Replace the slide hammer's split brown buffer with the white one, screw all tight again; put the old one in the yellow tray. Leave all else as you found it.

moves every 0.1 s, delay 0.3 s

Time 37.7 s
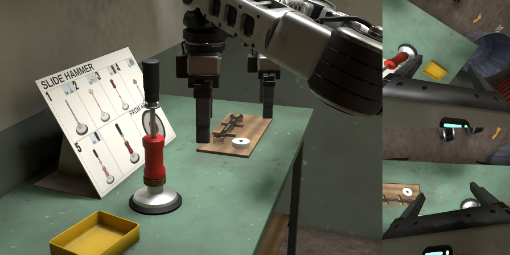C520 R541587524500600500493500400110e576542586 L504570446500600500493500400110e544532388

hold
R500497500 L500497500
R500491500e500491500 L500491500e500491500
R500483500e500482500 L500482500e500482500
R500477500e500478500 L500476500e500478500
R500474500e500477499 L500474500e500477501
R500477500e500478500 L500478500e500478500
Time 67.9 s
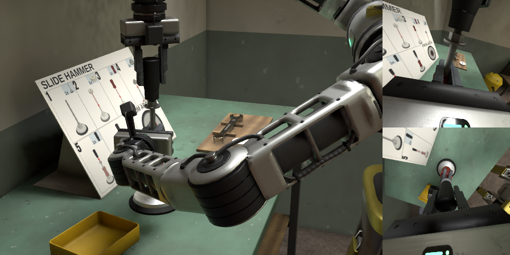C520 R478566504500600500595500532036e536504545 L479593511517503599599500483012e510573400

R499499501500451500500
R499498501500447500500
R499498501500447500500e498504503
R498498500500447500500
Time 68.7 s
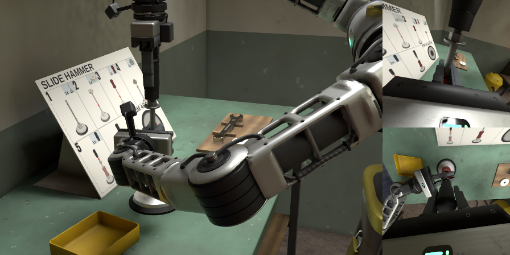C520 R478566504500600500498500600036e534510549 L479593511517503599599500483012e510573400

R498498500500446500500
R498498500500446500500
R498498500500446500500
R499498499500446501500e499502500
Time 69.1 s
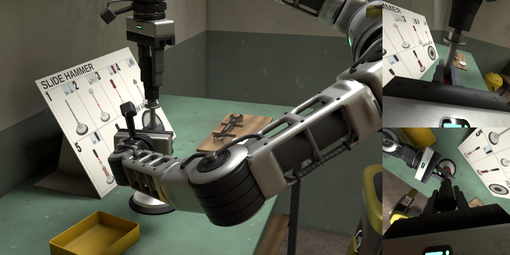C520 R478566504500600500426500567036e533513550 L479593511517503599599500483012e510573400

R499498499500447501500
R499498499500447500500
R499498499500446501500
R499498499500446501500
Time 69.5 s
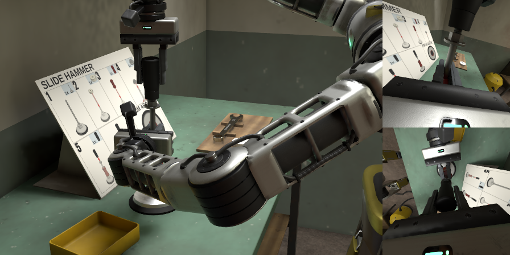C520 R478566504500600500400500501036e533515551 L479593511517503599599500483012e510573400

R499498499500446500500
R499498499500446500500
R500498499499446500500
R500498499499446500500e500500501
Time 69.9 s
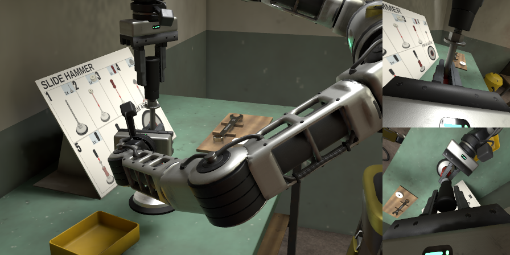C520 R478566504500600500439501421036e532519551 L479593511517503599599500483012e510573400

R500498500500446500500
R500498500499446500500
R500498500499459500500
R500498500499481500500
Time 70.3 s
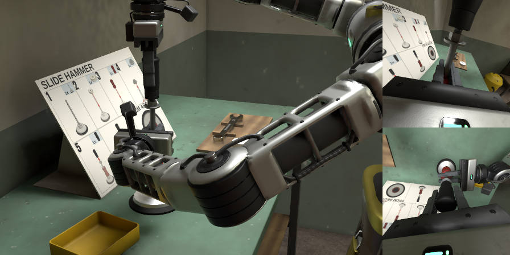C520 R478566504500600501516500401036e531520551 L479593511517503599599500483012e510573400

hold
hold
R500498500499500500511
hold
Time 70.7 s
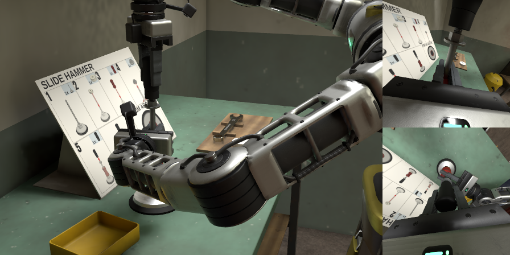C520 R478566504500600500551500414036e531521551 L479593511517503599599500483012e510573400

hold
hold
R498502501500504499500
R499502501500523499500
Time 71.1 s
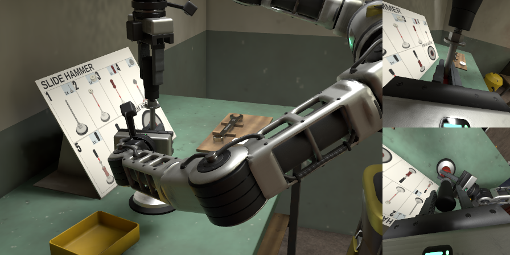C520 R478565504499600500552500414047e531521552 L479593511517503599599500483012e510573400

R499503500500543500500
R499503500500551500500
R499502501500553500500
R498502501500554500500
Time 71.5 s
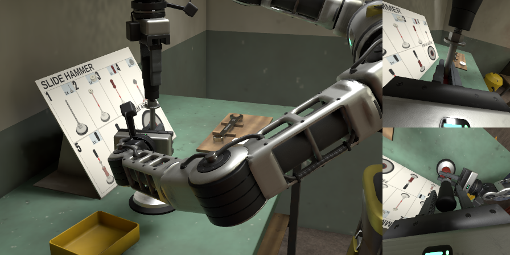C520 R478565504500600500529500404047e531521551 L479593511517503599599500483012e510573400

R498501501500553500500e502493499
R499501500499553500500
R499501500499553500500
R498501501500553499500
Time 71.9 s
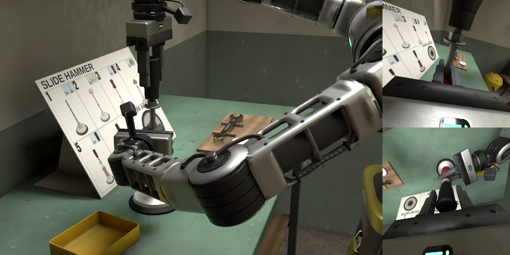C520 R478566504500600500442500418047e532518551 L479593511517503599599500483012e510573400

R498500500500553499500
R499500500500554500500e503492498
R499501501500554500500
R499501501500553500500
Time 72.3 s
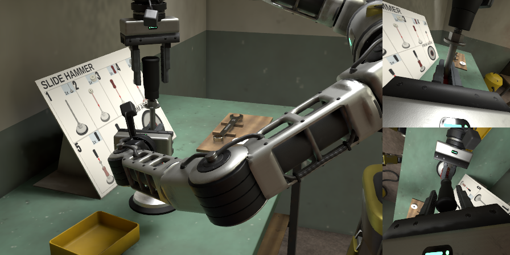C520 R478566504500600500401500486047e532516551 L479593511517503599599500483012e510573400

R498501501500553500500
R499501500500553500500
R499501501500553500500
R499501501499553500500e503490498
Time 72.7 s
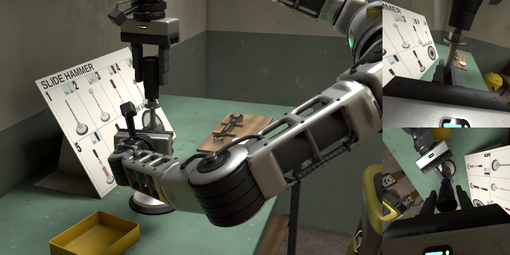C520 R478566504500600501416500555047e533514550 L479593511517503599599500483012e510573400

R498501501500553500500
R498500500500553500500
R499501500500553500500
R499501500500553500500
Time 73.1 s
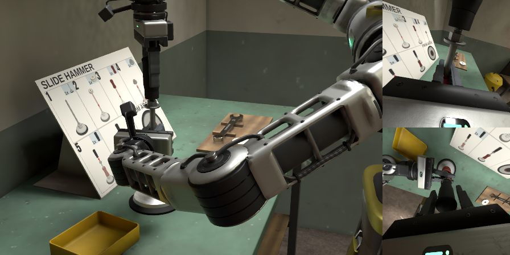C520 R478566504500600500493500600047e534510549 L479593511517503599599500483012e510573400

R499501501500554500500
R498500501500554500500
R499500500499549500500
R499501500499530500500
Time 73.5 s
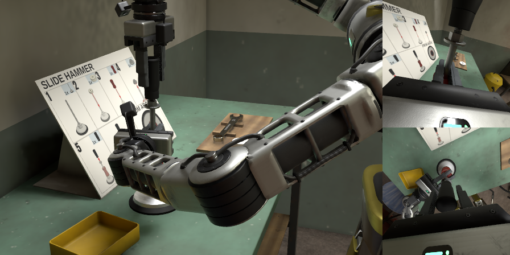C520 R478566504500600500560500580047e535508547 L479593511517503599599500483012e510573400

R498501501500510499500
hold
R499501500500500500500
hold
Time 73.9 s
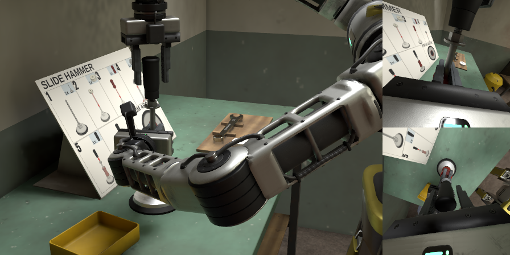C520 R478565504500600500594500534047e536505546 L479593511517503599599500483012e510573400

hold
R498501501500500500478
hold
hold
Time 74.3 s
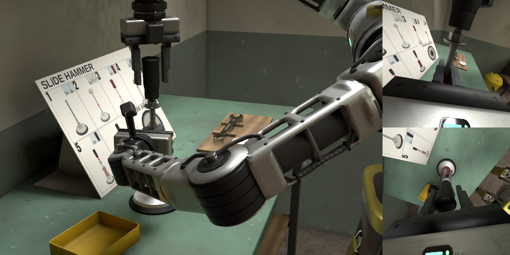C520 R478566504500600500594500534047e536505546 L479593511517503599599500483012e510573400

hold
R499501501500496499500
R499501501500477499500e500501500
R499500501500457500500
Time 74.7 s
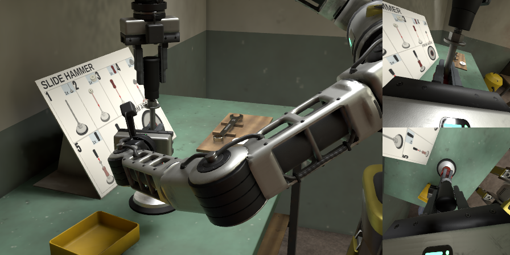C520 R478566504500600500594500534036e536505546 L479593511517503599599500483012e510573400

R499499501500449500500
R499499501500447500500
R499499501500447500500
R498499500500447500500
